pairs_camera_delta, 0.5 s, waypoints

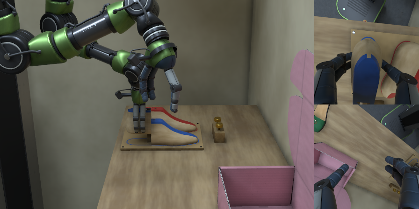R 9 -10 1095, 2 94 34, -59 -26 76, 85, tips 0 -52 146, 12 51 147, -12 51 146. L -59 72 1559, 0 95 32, 3 -32 95, 54, tips 0 35 145, 12 -35 146, -12 -36 146. Base. Camera 669, -2 -94 -34

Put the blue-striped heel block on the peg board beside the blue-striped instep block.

R: position x=+0 y=+0 z=+0 rotation rx=-0.1 ry=+0.2 rz=-0.6 grip=-1 thumb thumb_x=+0 thumb_y=+0 thumb_z=+0 index index_x=+0 index_y=+0 index_z=+0 middle middle_x=+0 middle_y=+0 middle_z=+0 | L: position x=+1 y=+14 z=+5 rotation rx=+0.4 ry=-0.2 rz=-0.2 grip=-14 thumb thumb_x=+0 thumb_y=-24 thumb_z=-6 index index_x=+0 index_y=+23 index_z=-5 middle middle_x=+0 middle_y=+23 middle_z=-5 | base forward=+0 left=+0 turn_left=+0.0
